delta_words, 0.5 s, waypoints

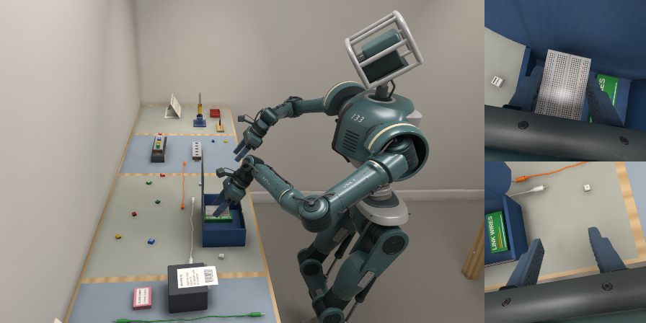R 22 719 1438, -57 82 -5, -10 -1 100, 57. L -46 783 1136, -56 82 -7, -11 0 99, 54. Base. Camera 906, 3 46 89, 100 -6 0

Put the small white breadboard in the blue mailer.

R right 0 L left 4 down 81 away 7 tipaway 0 close 5 B500500500
